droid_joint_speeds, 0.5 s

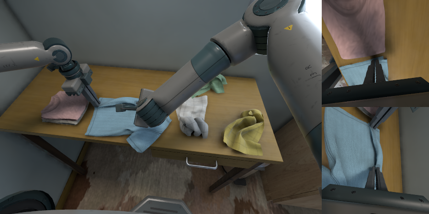R joints 98 -4 -124 118 -149 67 57, 532 157 872, 60 35 -72, 79 -12 60, 5. L joints 89 65 -103 112 -89 70 -44, 526 349 865, -1 -17 -99, 100 0 -1, 4. Torso joints 696. Base. Head 7 53. Camera 129 12 1413, 60 7 -80, 12 -99 0

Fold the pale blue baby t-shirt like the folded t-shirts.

[-0.01, 0.00, 0.00, 0.00, -0.01, 0.00, 0.00, 1.00, 0.09, 0.11, 0.03, 0.20, 0.03, 0.09, 0.09, 0.76, 0.003, 0.000, 0.000, 0.000, 0.00, 0.00]
